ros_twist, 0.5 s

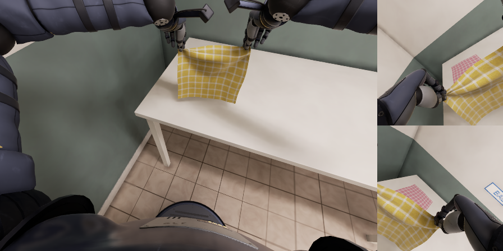R 640 -110 297, 24 0 -97, 97 0 24, 0, tips 15 41 124, 21 47 125, 8 49 126, -13 47 122, -28 49 109. L 641 112 275, 24 0 -97, -97 0 -24, 0, tips 16 -39 125, 22 -49 125, 8 -48 126, -13 -47 122, -28 -49 109. Base. Head 8 56. Camera 121 10 556, 55 8 -83, 14 -99 0

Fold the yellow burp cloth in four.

right_twist: {linear: {x: -0.001, y: -0.002, z: 0.001}, angular: {x: 0.00, y: 0.00, z: 0.00}}
right_gripper: {position: 0.000}
right_thumb: {thumb_x: 0.000, thumb_y: 0.000, thumb_z: 0.000}
right_index: {index_x: 0.000, index_y: 0.000, index_z: 0.000}
right_middle: {middle_x: 0.000, middle_y: 0.000, middle_z: 0.000}
right_ring: {ring_x: 0.000, ring_y: 0.000, ring_z: 0.000}
right_little: {little_x: 0.000, little_y: 0.000, little_z: 0.000}
left_twist: {linear: {x: 0.001, y: -0.002, z: -0.001}, angular: {x: 0.00, y: 0.00, z: 0.00}}
left_gripper: {position: 0.000}
left_thumb: {thumb_x: 0.000, thumb_y: 0.000, thumb_z: 0.000}
left_index: {index_x: 0.000, index_y: 0.000, index_z: 0.000}
left_middle: {middle_x: 0.000, middle_y: 0.000, middle_z: 0.000}
left_ring: {ring_x: 0.000, ring_y: 0.000, ring_z: 0.000}
left_little: {little_x: 0.000, little_y: 0.000, little_z: 0.000}
cmd_vel: {linear: {x: 0.000, y: 0.000}, angular: {z: -0.263}}
head: {pan: 0.00, tilt: 0.00}
